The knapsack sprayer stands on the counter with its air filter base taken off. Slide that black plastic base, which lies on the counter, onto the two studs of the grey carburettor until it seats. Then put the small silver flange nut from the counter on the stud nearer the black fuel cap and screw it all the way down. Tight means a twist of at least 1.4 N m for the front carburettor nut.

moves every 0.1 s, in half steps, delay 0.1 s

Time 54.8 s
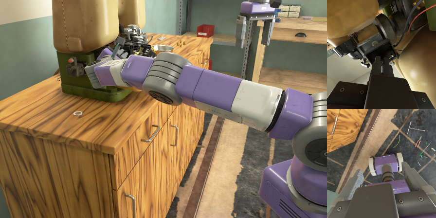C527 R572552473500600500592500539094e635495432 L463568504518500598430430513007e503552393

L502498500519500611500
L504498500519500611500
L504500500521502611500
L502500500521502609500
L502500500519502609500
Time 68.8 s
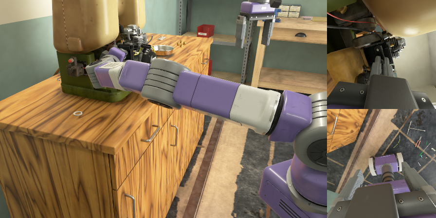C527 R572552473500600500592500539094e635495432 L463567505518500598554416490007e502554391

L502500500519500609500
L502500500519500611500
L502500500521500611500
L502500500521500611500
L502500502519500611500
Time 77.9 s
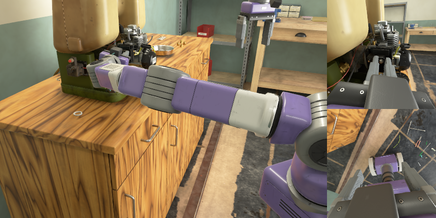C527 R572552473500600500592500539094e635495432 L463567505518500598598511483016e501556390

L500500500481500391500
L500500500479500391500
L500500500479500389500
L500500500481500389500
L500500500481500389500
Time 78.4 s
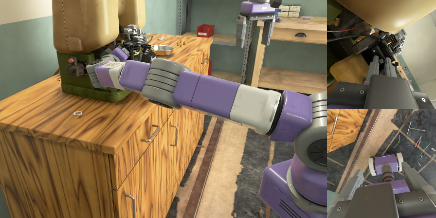C527 R572552473500600500592500539094e635495432 L463567505517500598558419490016e502554392

L500500500481500389500
L500498500481500391500
L502500500481500391500
L500500500479500389500
L500502500479500389500
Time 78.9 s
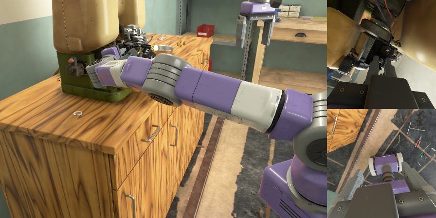C527 R572552473500600500592500539094e635495432 L463567505517500598459409507016e503552393

L498500502481500391500
L500500502481500389500
L500500500481500389500
L500500498479500391500
L500500500479500391500
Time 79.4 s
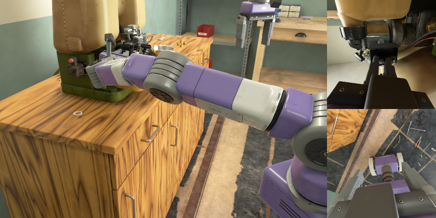C527 R572552473500600500592500539094e635495432 L463567505518500598402491518016e503551394

L500500502481500389500
L500500500481500389500
L500500500479500389500
L500498500479500391500
L500500500482500397484
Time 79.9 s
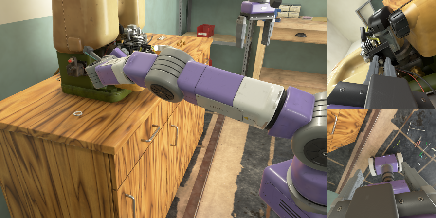C527 R572552473500600500592500539094e635495432 L463567505518500598445583510016e504550395

L500500500488500436500
L500500500495500477500
L500500500
hold
hold
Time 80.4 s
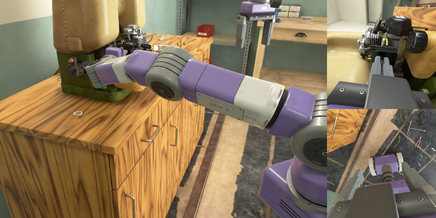C527 R572552473500600500592500539094e635495432 L463567505518500598491600501008e505549396

L500498500501500508500
L500498500509500545500
L500498500518500587500
L500498500519500607500
L500498500521500611500
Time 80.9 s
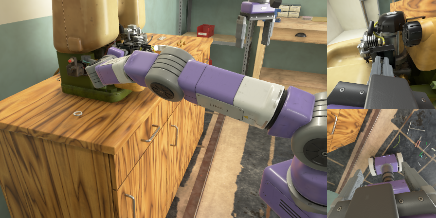C527 R572552473500600500592500539094e635495432 L463568505518500598458591508007e504550395

L500498500521500611500
L502498500521500609500
L502498500521500609500
L502498500521500611500
L502498500521500611500
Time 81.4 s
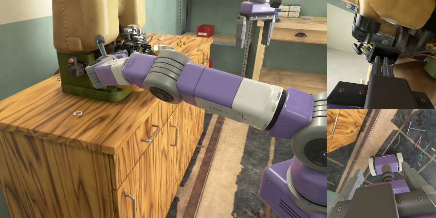C527 R572552473500600500592500539094e635495432 L463568505518500598402508518007e504551394

L502498500519500611500
L502498500519500611500
L502498500521502609500
L502498500521502609500
L504498500521500611500
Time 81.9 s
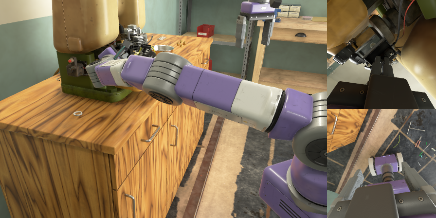C527 R572552473500600500592500539094e635495432 L463568505518500598445417510007e503552393

L504498500521500611500
L504500500519502611500
L504500500519502611500
L502500500519500609500e498502502
L502500500521500609500
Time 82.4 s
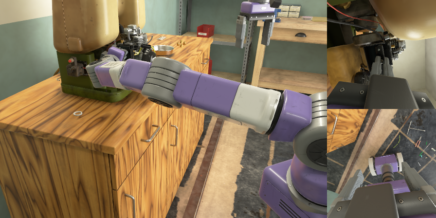C527 R572552473500600500592500539094e635495432 L463567505517500598545411492007e502554392

L502500500519500611500
L502500500519500611500
L502500500519500611500
L502500500519500611500
L502500500519500611500
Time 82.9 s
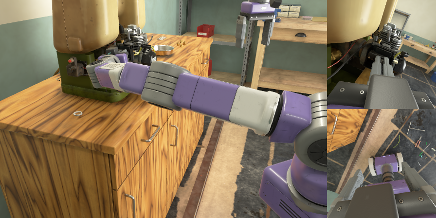C527 R572552473500600500592500539094e635495432 L463567505517500598598506483007e501556391

L502500500521500609500
L502500500520502603500
L502500500512500564500
L502500500503500523500
hold
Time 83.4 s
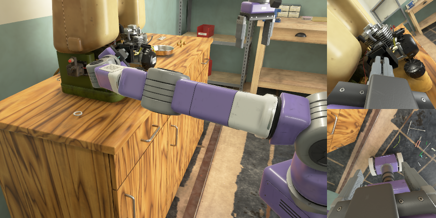C527 R572552473500600500592500539094e635495432 L463567505517500598563577489007e501558390

hold
L502500500500500500510
L502500500500500500509
hold
hold
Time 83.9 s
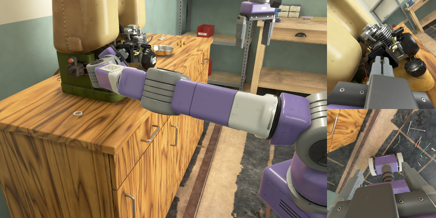C527 R572552473500600500592500539094e635495432 L463567505517500598562578489007e501557390

hold
L498500500
L498500500499500492500
L498500500492500451500
L500500500483500409500
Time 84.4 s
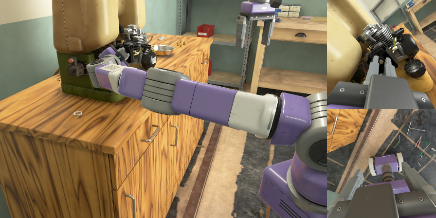C527 R572552473500600500592500539094e635495432 L463567505518500598568573488016e501557390

L500500500481500391500
L500500500479500387500
L500500500480500385500
L500500500480500385500
L500500500479500387500
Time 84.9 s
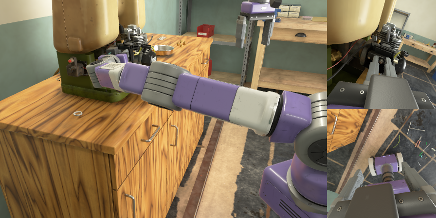C527 R572552473500600500592500539094e635495432 L463567505518500598596476483016e501555391

L500500500479500387500
L500500500479500387500
L500500500479500387500
L500500500479500387500
L502500500480500385500
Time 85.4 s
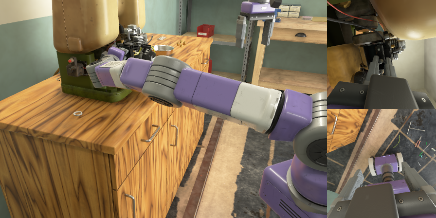C527 R572552473500600500592500539094e635495432 L463567505518500598524403496016e502553393

L500500500480500385500
L500500500479500387500
L500500500479500387500
L500500500479500387500
L500500500479500387500
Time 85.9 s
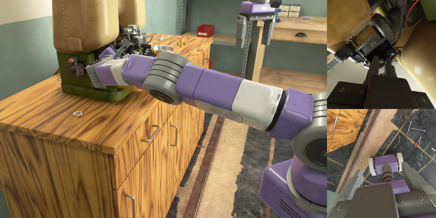C527 R572552473500600500592500539094e635495432 L464567505518500598426434514016e503551394

L500500500481500393484
L500500500488500432500
L500500502498500484500
L500498502509500543500
L502500500515500590500
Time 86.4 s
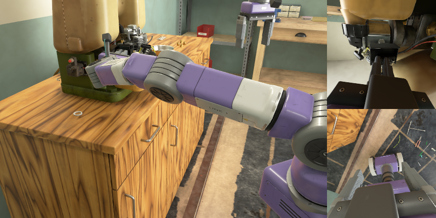C527 R572552473500600500592500539094e635495432 L463567505518500598404476517007e504551395

L502500500519500609500
L502500500521500611500
L502500502521500611500
L502500502521500613500
L502500500521500613500
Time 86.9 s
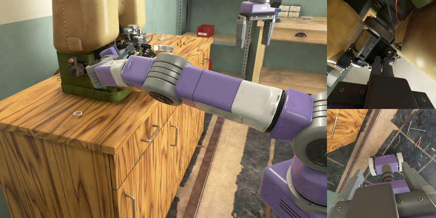C527 R572552473500600500592500539094e635495432 L463567505517500598463407506007e503552393

L502500500521500611500
L502500500519500611500
L502500500519500613500
L502498500519500613500
L502498500519500611500
